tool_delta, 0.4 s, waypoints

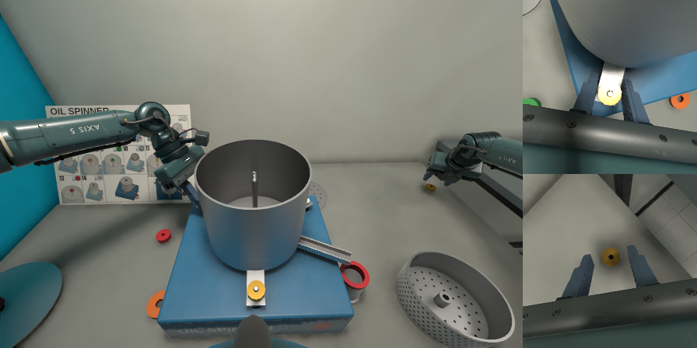R 574 439 533, 24 87 44, 88 0 -47, 47. L -130 359 361, 45 87 -21, -41 0 -91, 32. Base. Head -2 38. Camera 490, 0 62 79, 100 0 0

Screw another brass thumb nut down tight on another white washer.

R500500500 L489502494501500500499 E500500
